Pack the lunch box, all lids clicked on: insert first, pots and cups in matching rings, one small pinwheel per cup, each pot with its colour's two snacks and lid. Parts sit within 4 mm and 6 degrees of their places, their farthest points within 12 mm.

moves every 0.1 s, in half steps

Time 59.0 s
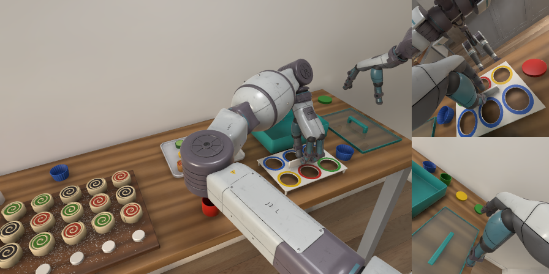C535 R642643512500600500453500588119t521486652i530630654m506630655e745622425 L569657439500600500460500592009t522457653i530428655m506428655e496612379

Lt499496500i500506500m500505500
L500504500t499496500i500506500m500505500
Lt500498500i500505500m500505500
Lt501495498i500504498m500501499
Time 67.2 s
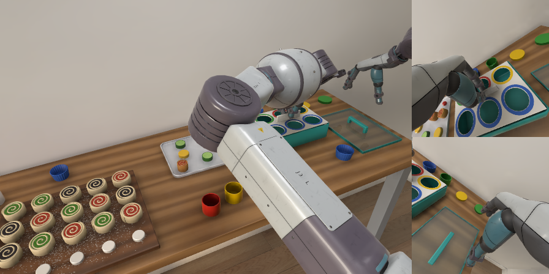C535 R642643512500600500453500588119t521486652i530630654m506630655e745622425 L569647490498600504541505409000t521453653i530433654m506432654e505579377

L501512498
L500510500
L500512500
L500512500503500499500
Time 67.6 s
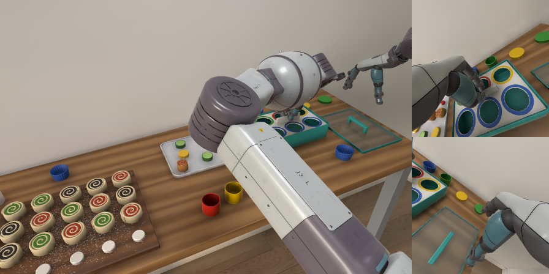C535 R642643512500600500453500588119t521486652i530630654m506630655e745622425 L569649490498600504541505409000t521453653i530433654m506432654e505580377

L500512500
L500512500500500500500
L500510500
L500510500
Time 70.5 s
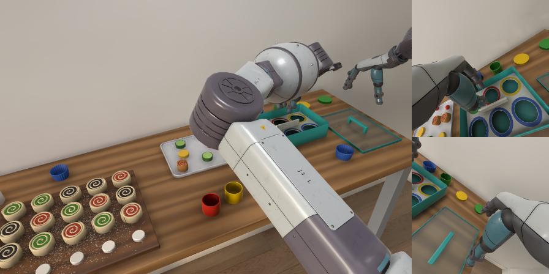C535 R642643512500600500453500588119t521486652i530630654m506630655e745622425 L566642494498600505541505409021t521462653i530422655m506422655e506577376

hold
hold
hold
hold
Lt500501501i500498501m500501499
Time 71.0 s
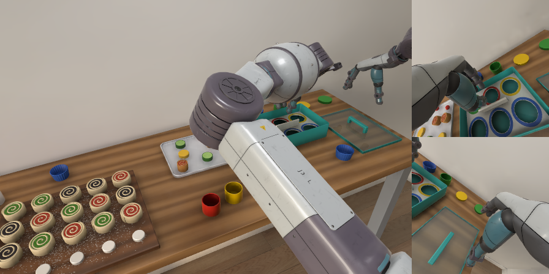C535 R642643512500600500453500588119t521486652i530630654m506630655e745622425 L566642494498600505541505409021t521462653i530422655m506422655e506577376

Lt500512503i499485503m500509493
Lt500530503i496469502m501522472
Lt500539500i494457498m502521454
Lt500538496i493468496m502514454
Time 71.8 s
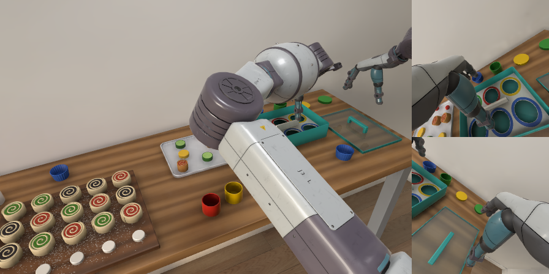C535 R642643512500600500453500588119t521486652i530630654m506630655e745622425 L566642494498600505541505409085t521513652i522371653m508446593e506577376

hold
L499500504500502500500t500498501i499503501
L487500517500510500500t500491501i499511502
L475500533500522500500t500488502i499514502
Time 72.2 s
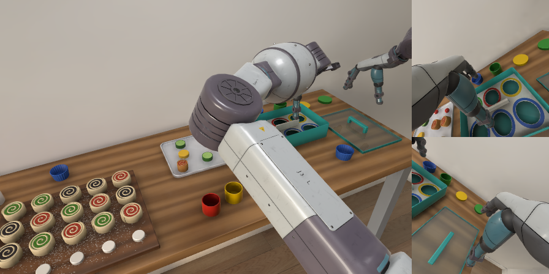C535 R642643512500600500453500588119t521486652i530630654m506630655e745622425 L565642496498600505536505407076t521508653i521378654m508446593e506578376

L464502544498536499500t500487501i500514501
L463504548498548499500t500489500i500511500e475542499
L463504548498552499500t500490500i500510500
L465504549498554499500t500491500i500504500
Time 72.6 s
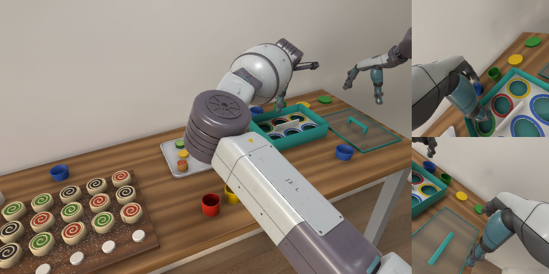C535 R641643512500600500453500588119t521486652i530630654m506630655e745622425 L557642506499600503503503400054t521494654i521393655m508446593e502586377

L466506547498554499500t500496500i500504500
L465508549498554499500t500497500
L465512549498554499500t500498500
L466518547498554499500t500499500e544560542
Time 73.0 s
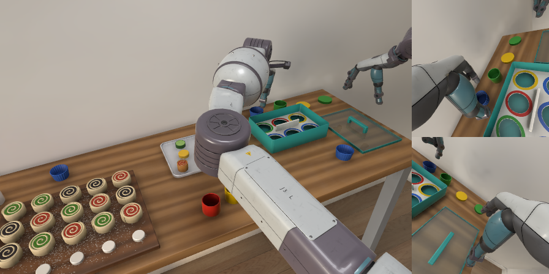C535 R642643512500600500453500588119t521486652i530630654m506630655e745622425 L550644516500600501464501407049t521490654i521395655m508446593e504601383

L470526542500552500500t500497500i500504500m500500497e559552549
L474532537499550502500t500499500i500501500m500499500e579546552
L482540525499540502500t500498500i500502500m500499500e573538544
L490540516499528502500t500500499i500498500m500500502
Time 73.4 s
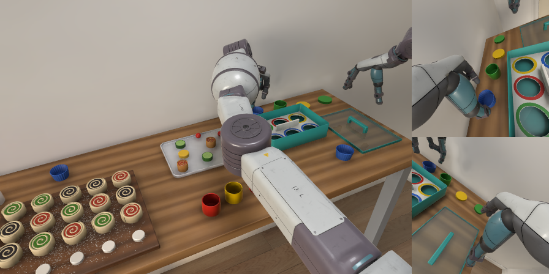C535 R642643512500600500453500588119t521486652i530630654m506630655e745622425 L545652523501600500436501423047t521488654i521397655m508445592e519611393

L493526506499514502500
L497508501i500499500
hold
Lt500500501
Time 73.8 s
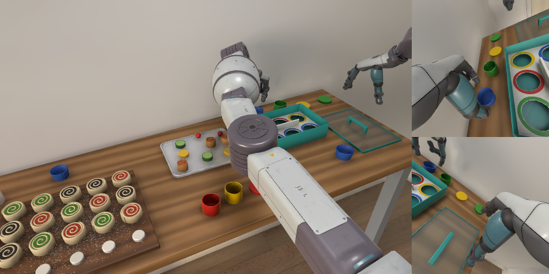C535 R641643512500600500453500588119t521486652i530630654m506630655e745622425 L544654523501600500433500426047t521488653i521396655m508446593e523613396

L502502501t500497501
L502510501t500494501i500504500
L500520500t500495500
L498522499t500496500i500504500
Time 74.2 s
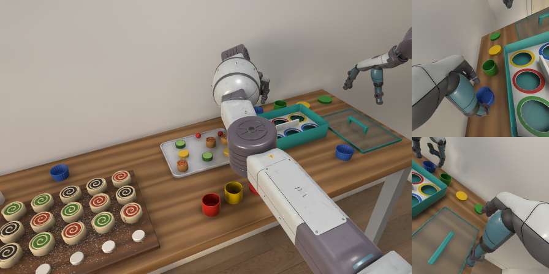C535 R642643512500600500453500588119t521486652i530630654m506630655e745622425 L545656523500600500433500426041t521484654i521399655m508446593e522614396

L500518500t500497500i500505500
L500516500t500497500i500505500
L500516500t500496500i500505500
L500510500i501505500
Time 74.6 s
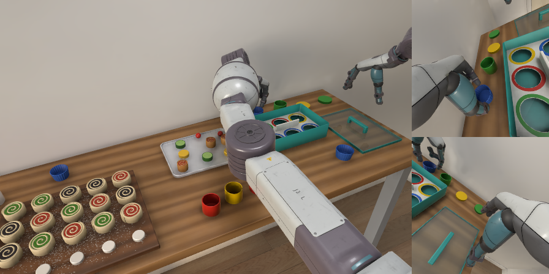C535 R642643512500600500453500588119t521486652i530630654m506630655e745622425 L544660523500600500433500426035t522480654i521404655m508446593e522616395

Lt500496500i501506500
Lt500496500i501506500
Lt500498499i500502499
Lt500496499i500504499m500500497
Lm500501496
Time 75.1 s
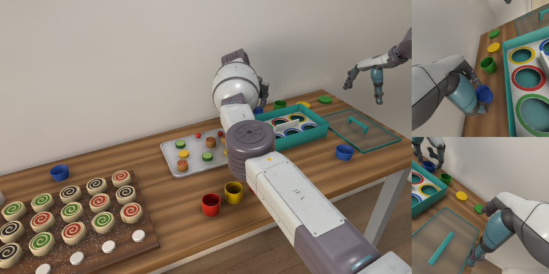C535 R642643512500600500453500588119t521486652i530630654m506630655e745622425 L545660523500600500433500426032t521479653i522408654m509446593e522616395

Lt500495500i500505500
L500486500t501495500m500500496
L500466500m500500496
L503438497
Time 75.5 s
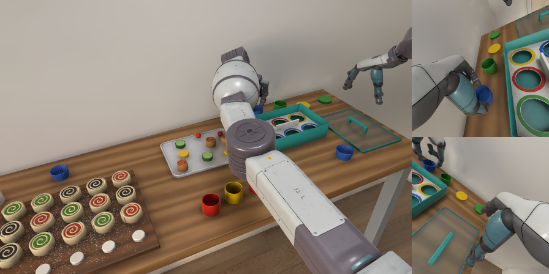C535 R641643512500600500453500588119t521486652i530630654m506630655e745622425 L544657523500600500433500426031t521478653i522408655m509446587e522615396

L509420488m500499497e495454492
L523422468e455458471
L535438445e425466455
L544460427e412476444
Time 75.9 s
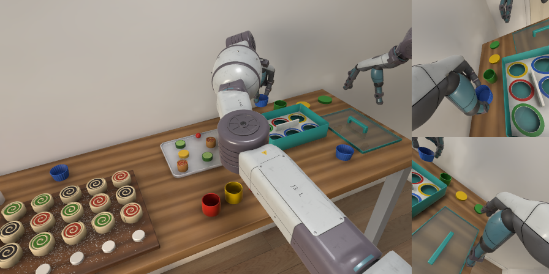C535 R642643512500600500453500588119t521486652i530630654m506630655e745622425 L548643519500600500433500426031t522478653i522408655m509445584e514606391

L555476414501500498500e411482442
L563490404e417488442
L566502401e430492447
L565502405e443488451
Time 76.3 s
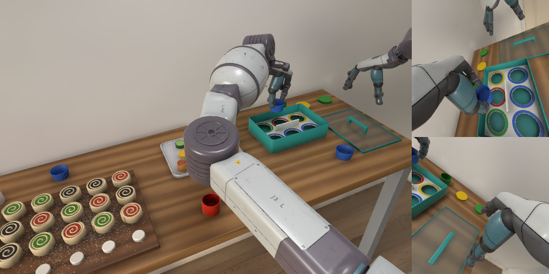C535 R642643512500600500453500588119t521486652i530630654m506630655e745623425 L561639498499600501433500426031t522478653i522408655m509445584e497603378

R500498500 L562508408e454488457
L551516421e464494465
L535522447
L519522473
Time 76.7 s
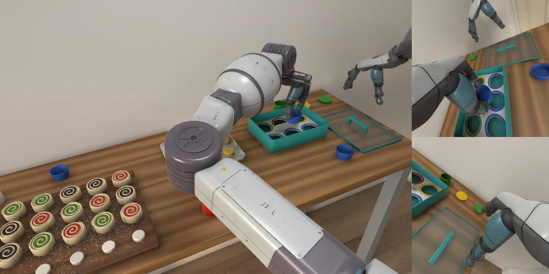C535 R642643511500600500453500588119t521486652i530630654m506630655e745622425 L572641481499600501433500426031t522478653i522408655m509445584e489601371

L508512490
L503504499
hold
hold
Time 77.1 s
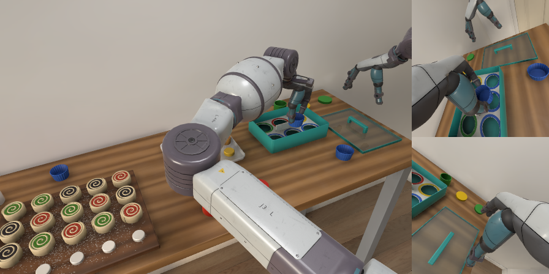C535 R642643512500600500453500588119t521486652i530630654m506630655e745622425 L573643480500600500433500426031t522478653i522408655m509445584e489602371

L500518500
L500538500
L498552499e496520500
L500550500
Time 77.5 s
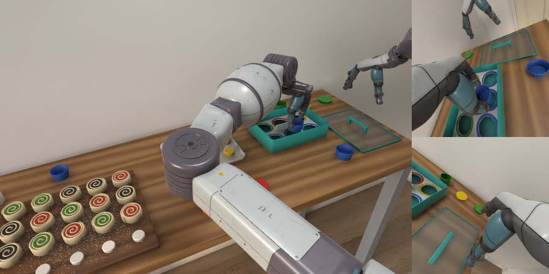C535 R642643512500600500453500588119t521486652i530630654m506630655e745622425 L573650480500600500433500426031t522478653i522408655m509445584e488605371

L500538500
L500530500
L500516500
hold
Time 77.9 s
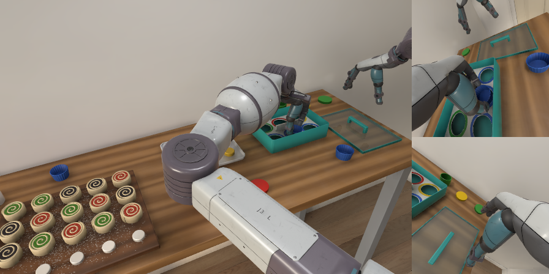C535 R642643512500600500453500588119t521486652i530630654m506630655e745622425 L573656480500600500433500426031t522478653i522408655m509445584e488608371

hold
hold
Lt499498500i500502500
L499502502t499500500i500501500
Lt500501500i500499500
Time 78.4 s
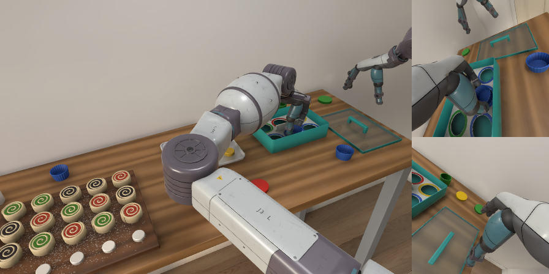C535 R642643512500600500453500588119t521486652i530630654m506630655e745622425 L573656480500600500433500426032t521479654i522407655m509445584e487608371

L500504500
Lt501504500i500495500m500501504
Lt500506500i500493500m500501506
L500490500t500507500i500492500m500500506
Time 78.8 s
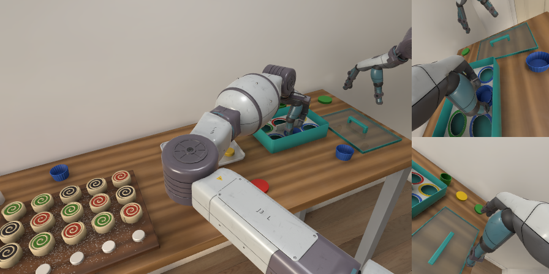C535 R642643512500600500453500588119t521486652i530630654m506630655e745622425 L573657480500600500433500426035t522481654i522405655m509446586e487608371

L498474499t500504500m500500505
L494454493e498470493
L485440482498498499500
L462446454500488496500
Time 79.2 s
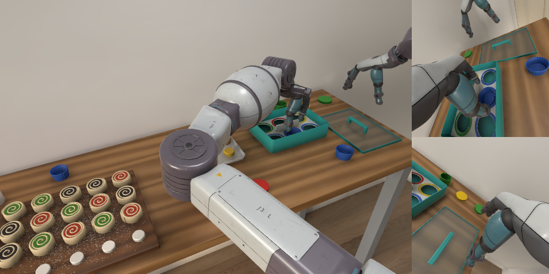C535 R642643512500600500453500588119t521486652i530630654m506630655e745622425 L571648479500600500433500425043t522485654i522398655m509446592e487603369

L435462427499476491500
L418480410496464488500e419482391
L416490405495460485500e422482382
L418498404495458483500
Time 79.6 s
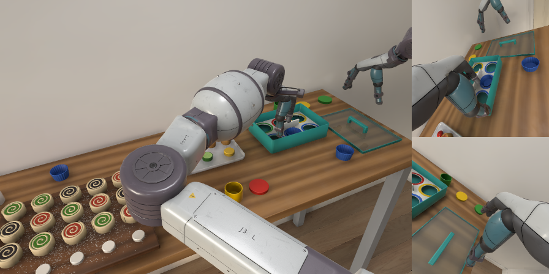C535 R641643512500600500453500588119t521486652i530630654m506630655e745622425 L556642461508600500453504412043t522486654i522398655m509446592e471600348

L420502405495458485500
L417500406495458485500e444500373
L417500406495458485500
L418500404495456485500
